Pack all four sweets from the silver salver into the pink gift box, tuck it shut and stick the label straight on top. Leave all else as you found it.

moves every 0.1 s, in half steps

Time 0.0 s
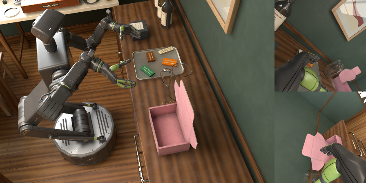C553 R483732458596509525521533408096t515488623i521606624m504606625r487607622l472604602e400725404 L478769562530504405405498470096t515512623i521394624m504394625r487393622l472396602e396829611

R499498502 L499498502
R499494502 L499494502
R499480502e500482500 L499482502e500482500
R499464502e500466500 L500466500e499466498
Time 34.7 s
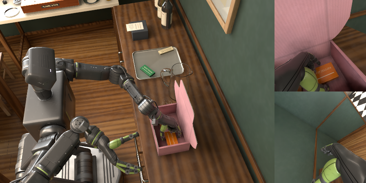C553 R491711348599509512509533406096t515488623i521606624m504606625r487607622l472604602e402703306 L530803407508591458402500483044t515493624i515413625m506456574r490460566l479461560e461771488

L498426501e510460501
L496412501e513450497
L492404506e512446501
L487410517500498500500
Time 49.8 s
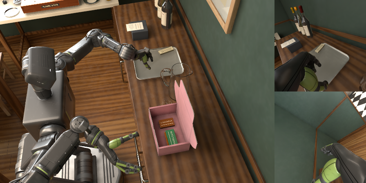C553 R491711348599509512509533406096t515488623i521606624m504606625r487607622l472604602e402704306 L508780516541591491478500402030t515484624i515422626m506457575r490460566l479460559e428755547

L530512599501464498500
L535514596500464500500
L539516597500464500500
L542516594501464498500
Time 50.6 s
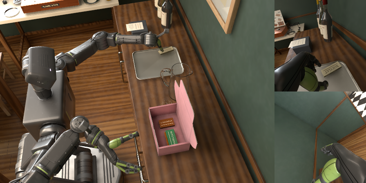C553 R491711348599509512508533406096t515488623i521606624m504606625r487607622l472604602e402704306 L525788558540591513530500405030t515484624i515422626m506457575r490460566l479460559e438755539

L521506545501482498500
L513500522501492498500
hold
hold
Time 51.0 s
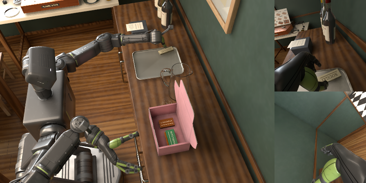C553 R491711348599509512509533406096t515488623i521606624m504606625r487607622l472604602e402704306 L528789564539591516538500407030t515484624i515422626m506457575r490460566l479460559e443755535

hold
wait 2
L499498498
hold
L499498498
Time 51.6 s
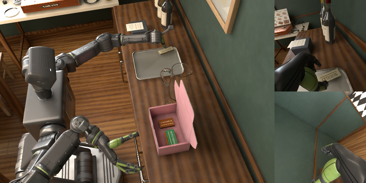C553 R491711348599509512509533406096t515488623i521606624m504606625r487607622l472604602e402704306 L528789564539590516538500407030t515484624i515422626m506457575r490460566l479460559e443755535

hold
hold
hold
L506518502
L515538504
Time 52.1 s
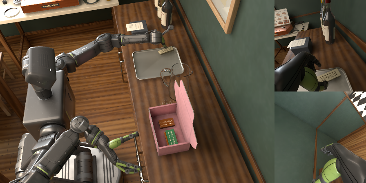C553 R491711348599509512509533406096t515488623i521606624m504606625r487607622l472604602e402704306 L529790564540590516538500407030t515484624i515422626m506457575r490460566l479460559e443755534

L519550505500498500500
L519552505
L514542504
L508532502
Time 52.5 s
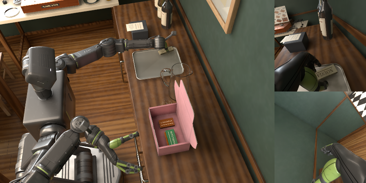C553 R491711348599509512508533406096t515488623i521606624m504606625r487607622l472604602e402704306 L533801565539591516538500408030t515484624i515422626m506457575r490460566l479460559e447759529

L504522499
L503516497
L502510494
L502508494
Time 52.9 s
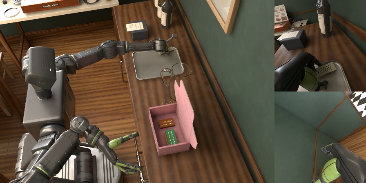C553 R491711348599509512509533406096t515488623i521606624m504606625r487607622l472604602e402704306 L534805565539590516538500408030t515484624i515422626m506457575r490460566l479460559e449761527

L501504496
hold
hold
Lt500494500i500507500
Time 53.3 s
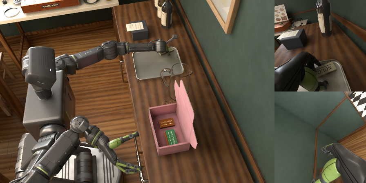C553 R491711348599509512509533406096t515488623i521606624m504606625r487607622l472604602e402704306 L535806564539590517538500408030t515484624i515422626m506457575r490460566l479460559e449761526

Lt500488500i500513500
Lt500488500i500513500
Lt500498500i500504499
Lt500495499i501507498m500500498r500500499l500500499
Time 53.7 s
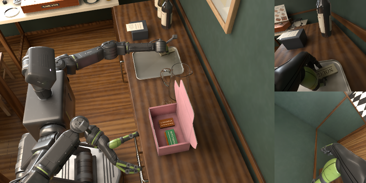C553 R491711348599509512509533406096t515488623i521606624m504606625r487607622l472604602e402704306 L535806564539590517538500408017t515476625i515431626m506457575r490460566l479460559e449761526

Lt501491498i502511497m500500497r500500497l500500497
Lt500494499i500506499
Lt500495499i500504499m500500497r500500497
Lm500500497r500500497l500500498
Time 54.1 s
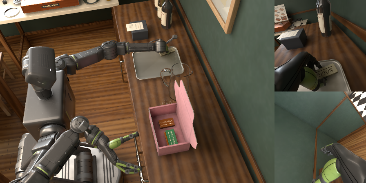C553 R491711348599509512508533406096t515488623i521606624m504606625r487607622l472604602e402704306 L535806564539590516538500408016t515475624i515432625m506456570r490460562l479460556e449761526

Lm500500497l500500498
Lm500500497r500499498l500499498
hold
hold
hold
L498498501
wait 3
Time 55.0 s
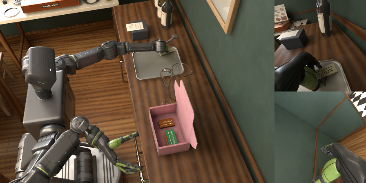C553 R491711348599509512509533406096t515488623i521606624m504606625r487607622l472604602e402704306 L535806564539590516538500408016t515475624i515432625m506456567r490459560l479459554e449761526

L498478499
L497456497
L489440487500504500500e483474525
L477442471500508500500i501505499
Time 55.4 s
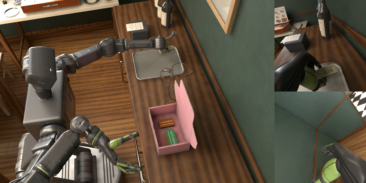C553 R491711348599509512509533406096t515488623i521606624m504606625r487607622l472604602e402704306 L533797562540590516537500407016t515475624i515432625m506456567r490459560l479459554e448758529

L462454449500514500500t501494499i501507499m500499499r499499499l500500499
L451468427500520500500t501492498m500499498r499499498l500500498
L441478416500522500500t501491498i501509498m500500497l500499498
L440480414500522500500t501490498i501510498m500500497r500499498l500499498
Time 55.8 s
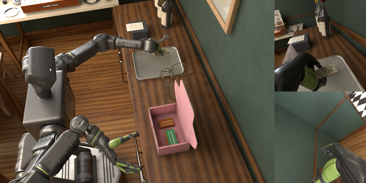C553 R491711348599509512509533406096t515488623i521606624m504606625r487607622l472604602e402704306 L523791547542590511523501403015t515474624i515432625m506456565r490458558l478459552e437758540

L442480412500522500500t500490497i501511497r500499498e466496528
L443480411498524501500m500499498
L442480412498524501500
L444480413499522502500t501489498l500500499
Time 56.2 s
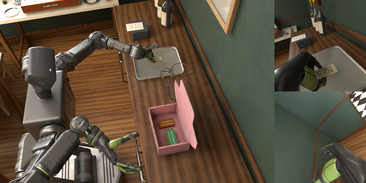C553 R491711348599509512509533406096t515488623i521606624m504606625r487607622l472604602e402704306 L510787528543590503506501400016t515475624i515433625m506455563r490457557l478458551e431758545

L447480410499524502500e495494505
L452478407500526500500e501476502
L458478406498526499500e509458498
L463478404498528501500e516446494
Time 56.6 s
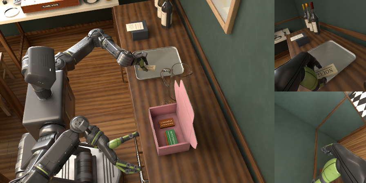C553 R491711348599509512509533406096t515488623i521606624m504606625r487607622l472604602e402703306 L500782508543590495487501401015t515475624i515433625m506455563r490457556l478458551e431753545

Re498502499 L473476400499530502500e525440484
L477476399499532502500e532434473
L486476397500534500500e533434469
L493476399500534500500e540454459
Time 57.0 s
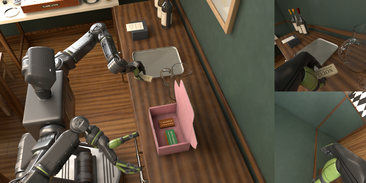C553 R491711348599509512508533406096t515488623i521606624m504606625r487607622l472604602e402704306 L496778486541590486464502407015t515475624i515433625m506455563r490457556l478458551e437740540

L502476399499534502500e543472455
L508476399498534501500t501491498i501508498r500499499e544482450
L516480401498534499500t501492498i501507498e542488449
L522480400500536500500t501493499i501506499m500500501l501500501e540490449
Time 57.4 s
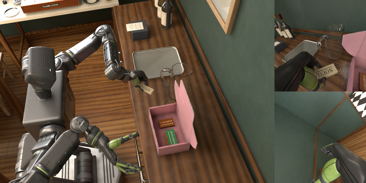C553 R491711348599509512508533406096t515488623i521606624m504606625r487607622l472604602e402703306 L498773463535591476442501419016t515474624i515432625m506455563r490457556l478458551e447735530

L527482404500536500500t501492498i501508498e536490450
L533486405498536499500t501494499i501507499r500501501e532492450
L541488407498536499500t501492498i502508498e530494450
L547490409500538500500t501491498i502509498
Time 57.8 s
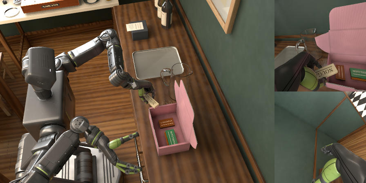C553 R491711348599509512508533406096t515488623i521606624m504606625r487607622l472604602e402704306 L505771442526591468422500437016t515474624i515432625m506455563r490457557l478458552e454733518

L554492413501538498500t501490498i502511498m500500499r500500499
L557496418499536498500l500500499
L560498421498534499500
L564500422498534499500t501489497e522508440
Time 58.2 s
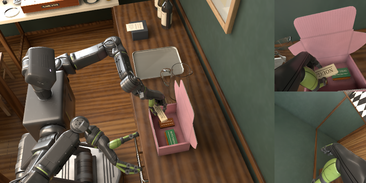C553 R491711348599509512508533406096t515488623i521606624m504606625r487607622l472604602e402703306 L518771423516591462408500461016t515474624i516433626m506455563r490457556l478458551e460735505

L563500424499534498500i501510497
L558498430499530498500
L543498445499524498500
L530498464499516498500
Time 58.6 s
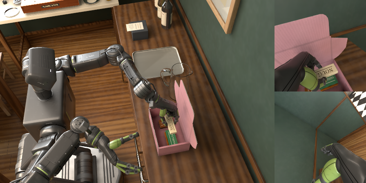C553 R491711348599509512508534406096t515488623i521606624m504606625r487607622l472604602e402703306 L529771408508591459402500481015t515474624i515432625m506455563r490457556l478458551e463737492

L514498485498508499500
Lt501492498i501509498
Lt501495499i501505499
Lt500496499i500504499m500500502r500500502l501500502
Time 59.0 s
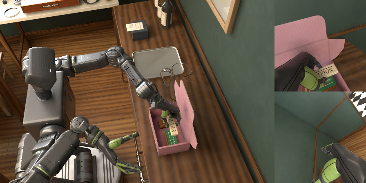C553 R491711348599509512509533406096t515488623i521606624m504606625r487607622l472604602e402703306 L530771407507591458401500483016t515475624i515432625m506455563r490457556l478458551e464738490

L499500502m500501503l501501502
L499518502m500501503r500501503l501501502
L499538502
L499556504e501522504
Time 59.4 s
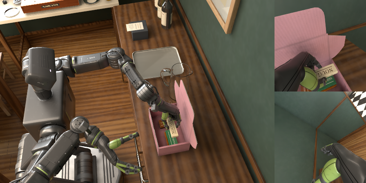C553 R491711348599509512509533406096t515488623i521606624m504606625r487607622l472604602e402703306 L530777407507591458401500483016t515475624i515432625m506456566r490458559l479460553e464741490

L501568504
L501570504
L499568504
L499556504
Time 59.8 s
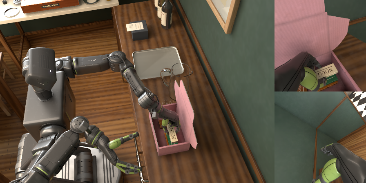C553 R491711348599509512509533406096t515488623i521606624m504606625r487607622l472604602e401704306 L531791407507591458401500483016t515475624i515432625m506456566r490458559l479460553e464748491

L499544502
L498532501
L498526501t501497500i501504500m500500501l500500501
L498514501t500499500i500501500l500500501
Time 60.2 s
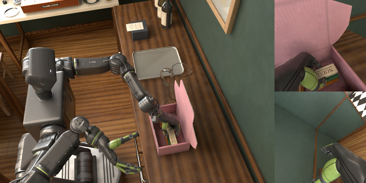C553 R491711348599509512509533406096t515488623i521606624m504606625r487607622l472604602e401704306 L531800407507591458401500483016t515475624i515431626m506456566r490458559l479460553e464753491

Lt500501500i500499500m500500499l500500499
Lt500503500i500497500m500500499l500500499
Lt500505500i500495500
Lt500506500i500494500m500500504r500500502l500500502
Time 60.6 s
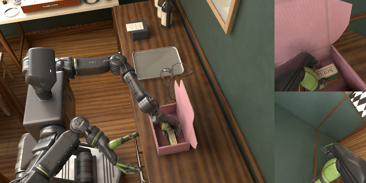C553 R491711348599509512509533406096t515488623i521606624m504606625r487607622l472604602e401704306 L531800407507591458401500483022t515479624i515427626m506456565r490458559l478460553e464754491

Lt500504500i500496500m500500506
Lm500500506l501501505
Lm500500505r500500502
Ll500501504
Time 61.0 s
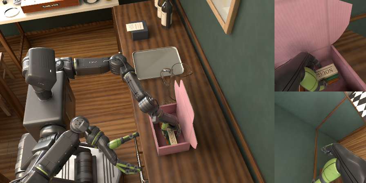C553 R491711348599509512509533406096t515488623i521606624m504606625r487607622l472604602e401704306 L531800407507591458401500483026t515482624i515425626m506456573r490458562l479461558e464754491

Lr500500502l500500502
Lm500500501r500500502
hold
L498494501r500500502
L498480501r500501501
L501466498496502499500r500501501e503480497
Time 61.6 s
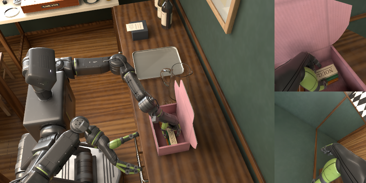C553 R491711348599509512509533406096t515488623i521606624m504606625r487607622l472604602e401704306 L531798407508591458401500483026t515482624i515424626m506457574r490459565l479461559e464753491

L508470486486502496500r500501501
L515484473474500495500
L516496461470500494500
L513500458474500495500
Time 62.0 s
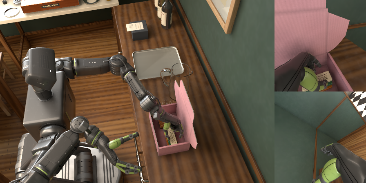C553 R491711348599509512509533406096t515488623i521606624m504606625r487607622l472604602e401704306 L534794401509583445401500483026t515482624i515424626m506457574r490460566l479461559e464755490

L508500461482500497500
L506498469490500497500
L504498476
L502498478
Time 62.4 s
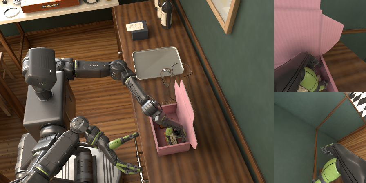C553 R491711348599509512508533406096t515488623i521606624m504606625r487607622l472604602e401704306 L536794393511578438401500483026t515482624i515424626m506457574r490460566l479461559e464758484

L502498478
L500498475e502490469
L502498476e499494471
L504496476t501500501e500498467
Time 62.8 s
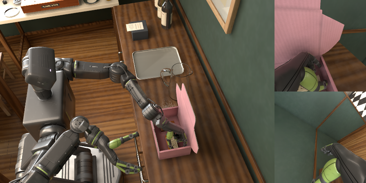C553 R491711348599509512508533406096t515488623i521606624m504606625r487607622l472604602e402703306 L537794388511578438401500483026t514482624i515424626m507457574r490460566l479461559e464757479

L502500478
L501496482
L498494499
L495492517
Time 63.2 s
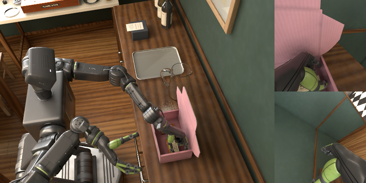C553 R491711348599509512508534406096t515488623i521606624m504606625r487607622l472604602e402703306 L537794384510578438401500484026t515482625i515424626m507456574r490460566l479461559e464757475

L493492525
L494494523
L495496513
hold
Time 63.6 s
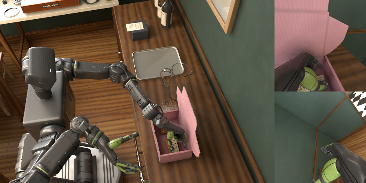C553 R491711348599509512509533406096t515488623i521606624m504606625r487607622l472604602e402703306 L536793389511578438401500483026t515482625i515424626m507456574r490460566l479461559e464757479

hold
L498498501
R498498499500502500500 L497494503
R505500483498510508500 L497474503
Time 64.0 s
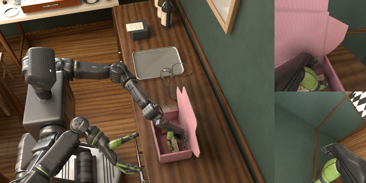C553 R491711348599509512508534406096t515488623i521606624m504606625r487607622l472604602e402703306 L536793389511578438401500483026t515482625i515424626m507456574r490460566l479461559e464757479

R513500460496518515500 L498450501
R515502444495524519500 L497426503e504454499
R515506434494528521500 L490410508502500501500t500498500i500502500e505438505
R512506424496530524500 L472410528506500502500t500493499i501506499m500500499r500500499e499434529
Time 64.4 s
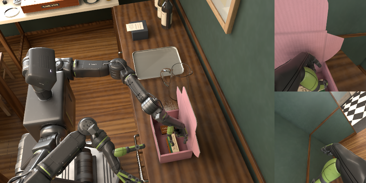C553 R495713335597523495488530405096t515488623i521606624m504606625r487607622l472604602e403700308 L536780389511578439401500483026t515481625i515425626m507456574r490460566l479461559e465748480

R509508418498530524500 L455416546509500504500t500498500i500502500m500500501r499500500e497442545
R503514412500528523500 L443432559513500505500t500499500i500501500e492452554
R499516402503526521500 L441430565513502505500m500500501r500500501e487448559
R491524400508522519500 L448440571513502505500e483452558
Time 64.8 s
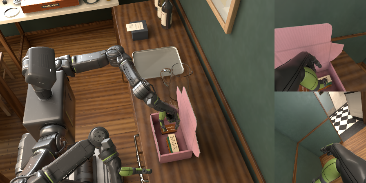C553 R496717315589539476464527411096t515488623i521606624m504606625r487607622l472604602e403702307 L525764401508583445401499483021t515478625i515427626m507457575r490460566l479461559e463736492

R485526399510520515500 L459434576515502506500
R476528401520516511500 L474434584514502508500
R471530407527514509500 L489436590514502508500
R468530425532512502500e466540479 L503440590513502505500
